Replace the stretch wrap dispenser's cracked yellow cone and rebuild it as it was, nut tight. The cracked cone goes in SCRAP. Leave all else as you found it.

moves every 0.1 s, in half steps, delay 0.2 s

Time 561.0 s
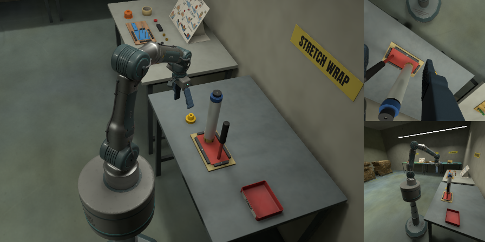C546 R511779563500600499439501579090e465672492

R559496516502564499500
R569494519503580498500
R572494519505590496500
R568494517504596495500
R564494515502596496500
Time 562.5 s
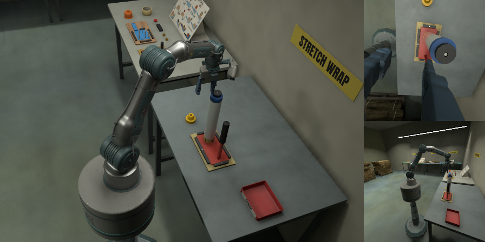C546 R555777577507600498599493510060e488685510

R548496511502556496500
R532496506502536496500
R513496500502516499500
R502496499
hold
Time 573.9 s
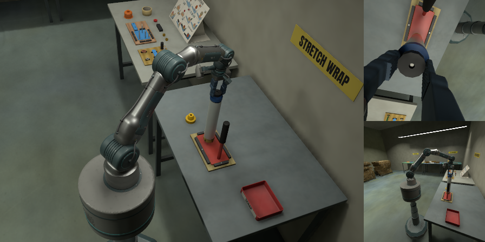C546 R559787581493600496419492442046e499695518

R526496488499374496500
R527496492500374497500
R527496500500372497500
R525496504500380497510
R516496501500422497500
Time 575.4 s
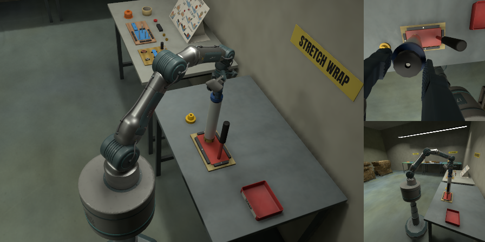C546 R563787577499600492486492401059e498694517

R477496522501628502500
R484496525501628502500
R490498527501626502500
R497498530502626503500
R504498529501628502500
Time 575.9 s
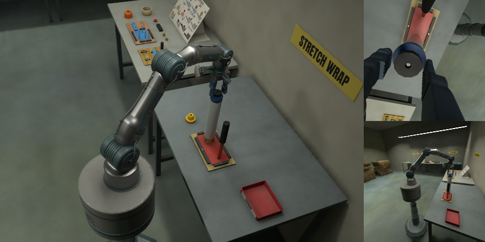C546 R557787583492600498402492481059e498694518

R512496526503628500500
R517496522503628500500
R523496518503626500500
R527498512500626500500
R531498504500628500500
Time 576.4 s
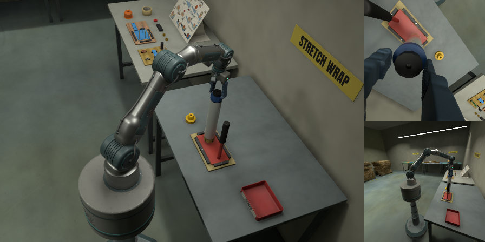C546 R559787590494600506432492573059e498695519

R532498499502628499500
R530496490502628499500
R528496484502628499500
R525496476500628500500
R520498473501626502500
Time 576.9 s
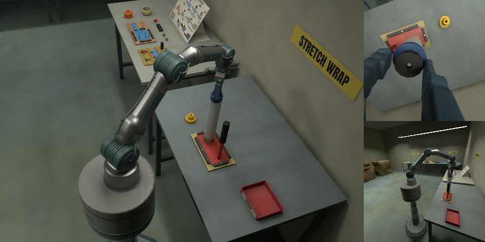C546 R566787592503600508536491593059e499696520

R512498469501626502500
R506498465500628500500
R495496466500628500500
R487498470500620500477
R487498482498578501500
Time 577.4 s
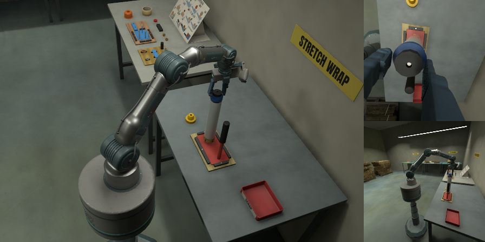C546 R571787585509600501599491508059e500696519

R490498493
hold
hold
R499498498500500500500
hold
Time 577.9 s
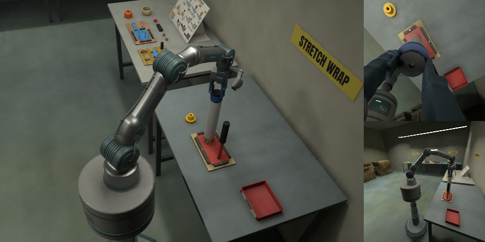C546 R569787581508600496588491453047e499695518

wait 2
R502498509500450500500
R504498519502400499500
R501498524500374497500
R494496525500374497500
R488498524500372497500
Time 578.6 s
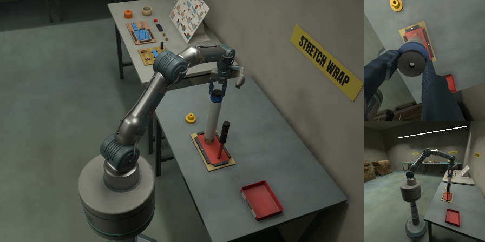C546 R570787583508600498598492484046e499696519

R483498520500372497500
R476498515502372499500
R474498512502372499500
R472498506502372499500
R470498500502374499500
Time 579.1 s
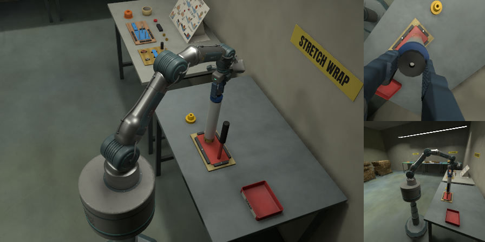C546 R567787589505600506557492582046e499696519

R471498492502374499500
R473498488500372500500
R478498481500372500500
R481498474501372502500
R486498471500372500500
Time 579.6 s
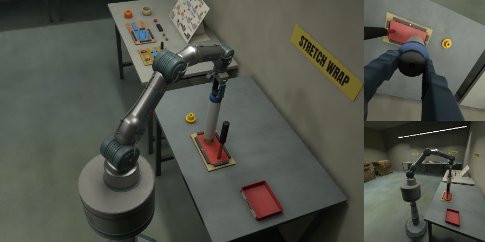C546 R560787590496600506441492581046e498695519

R490498467500374500500
R496498465498374501500
R504498465497374500500
R510498467497372500500
R516498471497372500500
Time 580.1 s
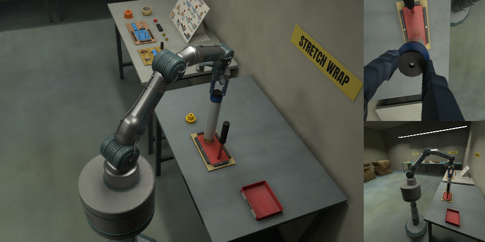C546 R557786584492600499402492482046e498694518

R522498476498374497500
R526496481498374497500
R528496487498372497500
R530496493499372496500
R527494500500374497500
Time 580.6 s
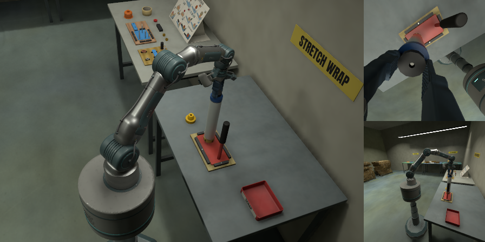C546 R562786579497600492473491404046e499695518

R524492505500382497500
R515492504500422497500
R506492501500468497500
hold
hold
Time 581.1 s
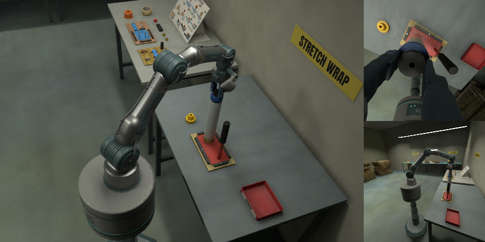C546 R567786579504600493557492418046e499695518

R500494497499500498510
R501498494499500498513
hold
hold
R498498497500500500500
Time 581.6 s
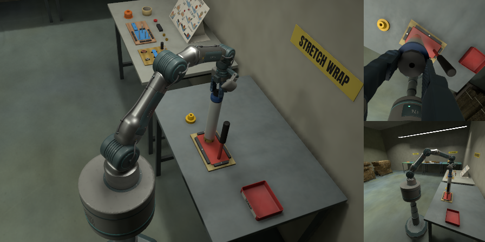C546 R568786579505600493559491420058e499695518

R498498497500508500500
R489498488500550500500
R480498483501596502500
R471498484501622502500
R467498492501628502500
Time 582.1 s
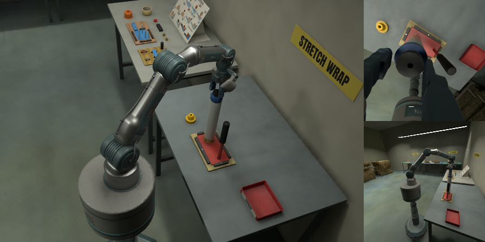C546 R567786579505600492549491413060e499695518

R465498504500628503500
R468498511500628503500
R473498518501626502500
R477498522501626502500
R482498526501628502500
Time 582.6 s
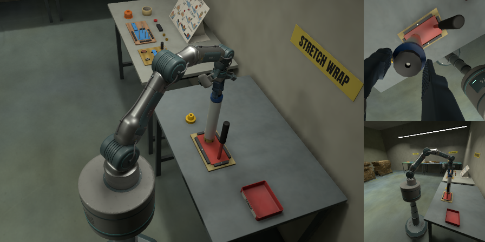C546 R560786578495600493444491417060e498694518

R490498527501628502500
R499498528501628502500
R504496529501628502500
R512496526503628500500
R518496524502626499500
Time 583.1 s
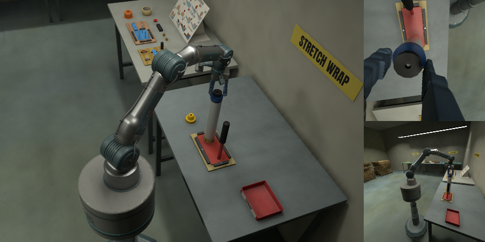C546 R557787586492600502404491525060e498695519

R523498518503626500500
R527498512501628502500
R531498504501628502500
R530498497500628500500
R530496490502626499500
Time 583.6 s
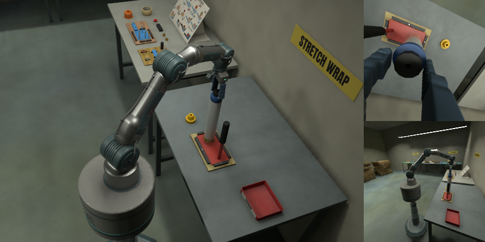C546 R562786592498600508481491598060e499696520

R528496484502626499500
R525496476500628500500
R520498473500628500500
R512498469500628500500
R505498466500628500500
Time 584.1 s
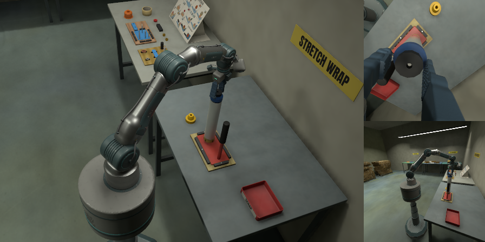C546 R569786589506600506572491568060e500696519

R495496466500628500500
R489498468498618501477
R487498482498576501500
R491498494500532500500
R494498499
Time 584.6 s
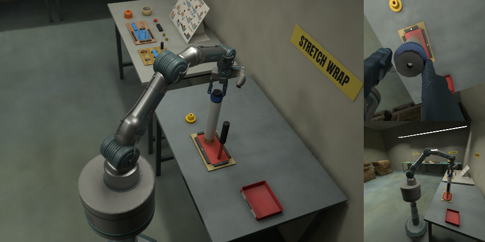C546 R570786582509600497594491466060e499695518

R497498500
hold
hold
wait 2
R502498509500450500500
R503496518500400500500
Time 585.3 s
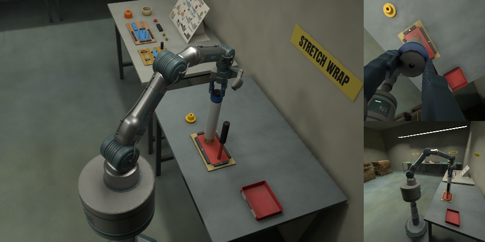C546 R569786581508600496588491453047e499695518

R499496526499374498500
R494496525500372497500
R487496522500372497500
R483496520500372497500
R478496517500372497500
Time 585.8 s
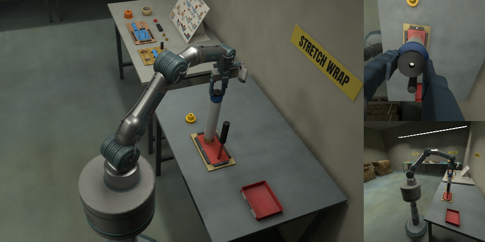C546 R570786586508600502596492528047e499696519

R474496512502372499500
R472498506502372499500
R473498500502374499500
R474496492503374500500
R475496486503372500500
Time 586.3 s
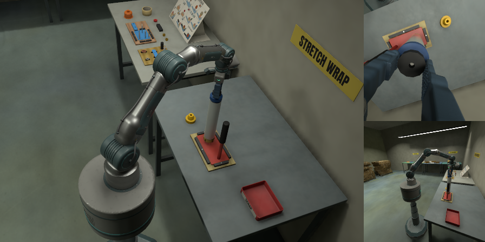C546 R564786591501600507504493600047e498695519

R477496480503372500500
R481498474501372502500
R486498471501374502500
R490498467500374500500
R496498465498374501500
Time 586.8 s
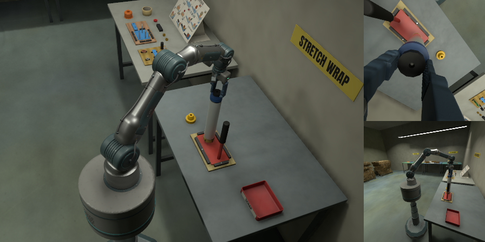C546 R558786588493600504412492547047e498695519

R504496465498372501500
R510496467497372500500
R517496470499374498500
R521496474499374498500
R526496481498374497500
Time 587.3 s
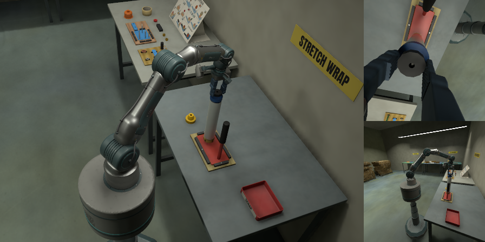C546 R558786582493600497414492450047e498694518

R528496487498372497500
R530494493499372496500
R527494500500374497500
R525492504500382497500
R515494504500422497500
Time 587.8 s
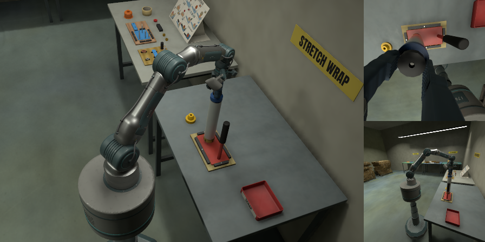C546 R565786579501600492518492402047e499695518

hold
hold
hold
hold
R499486496500500500500
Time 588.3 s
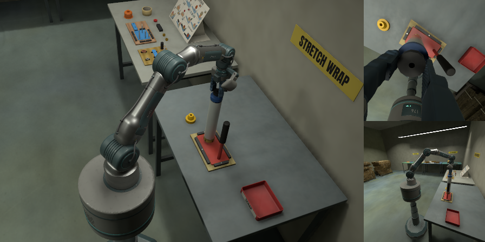C546 R567785580505600493559491420047e499695518

R496474495
R494456495
R484450492
R458478481
R430520470
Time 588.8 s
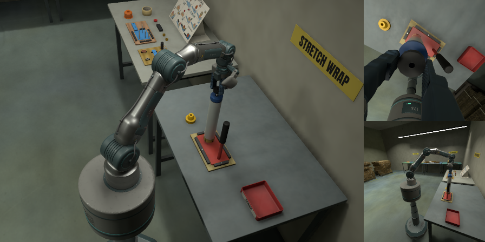C546 R566778579506600493560491420047e497693516

R414552465
R415564466
R422574469
R430582470
R438588474
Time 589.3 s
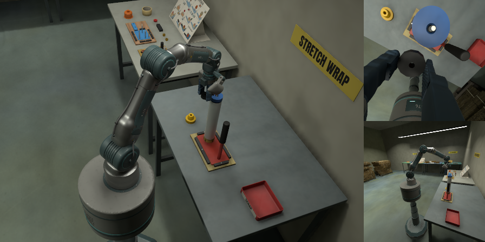C546 R547791572506600493559491420047e487685511

R448594477
R458600481
R469604486500502500500
R483606490
R491608494
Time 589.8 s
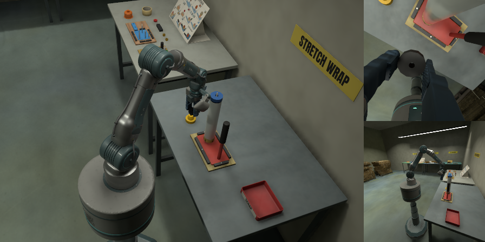C546 R535816567505600493559491420047e487687515

R495608496
R498608497
R498608497
R500610497
R500610497
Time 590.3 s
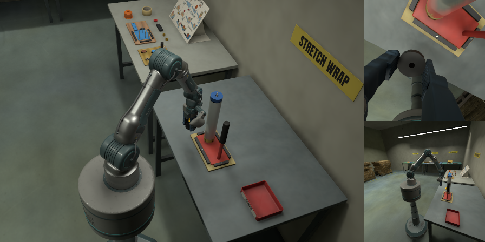C546 R534841566505600493559491420047e494697526

R500608497
R500608500
R499606498
R499592498
R500574497
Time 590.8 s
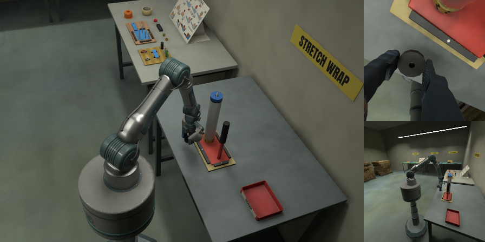C546 R534870566505600493559491420047e504717538

R500548497
R499528496
R499508498
R500502497
hold
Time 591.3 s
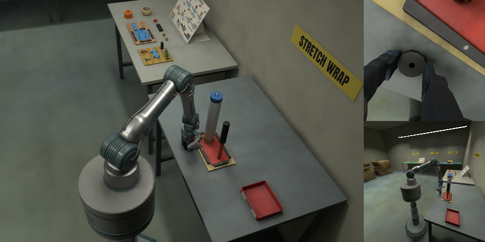C546 R534884566505600493559492420047e509730543

hold
R500498497499500498510
R500496497499500498513
hold
R499494496500500500500
hold
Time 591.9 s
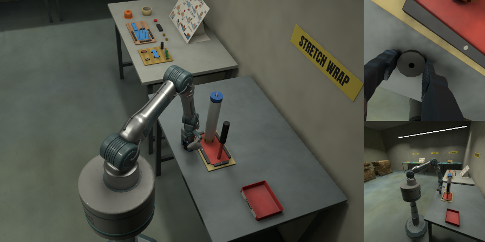C546 R534885566506600493559491420060e509731543

hold
R502488496
R502474493
R502446493502500499500
R499424496502502496525
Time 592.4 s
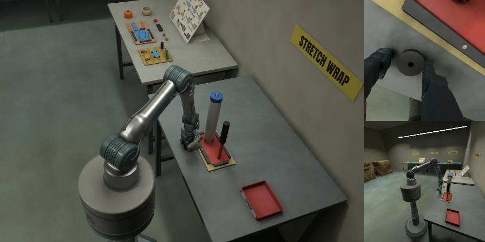C546 R534883566506600493559491420060e508728542

R502402499506506488500
R504394499510508480500
R508392501515510474500
R510394503517512470500
R511396502517512470500
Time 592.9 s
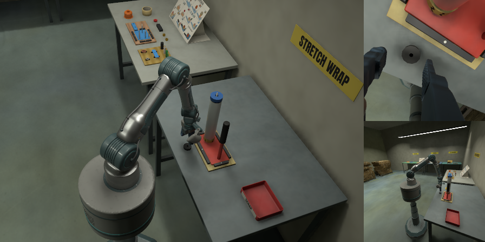C546 R535864566513599497556490417079e502713536

R510396500516512468500
R510396500518512467500
R508394501518514467500
R508394501519514468500
R510394500517512470500
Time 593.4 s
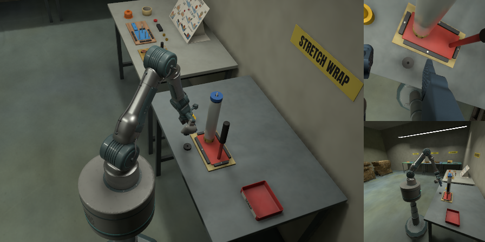C546 R538838567539591509544490411085e488693525

R511396502517512470500
R513398500518514467500
R513402500518514467500
R517410502516512468500
R528438507516510471500
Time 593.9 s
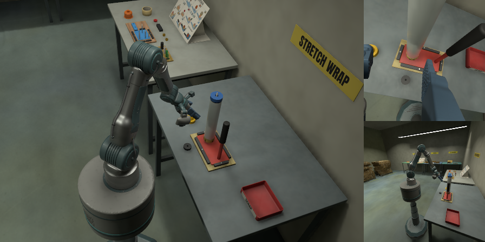C546 R541809568566573517530495405085e473680511

R537466510514510475500
R538488511508506484500
R532496509504504492500
R517498502
hold
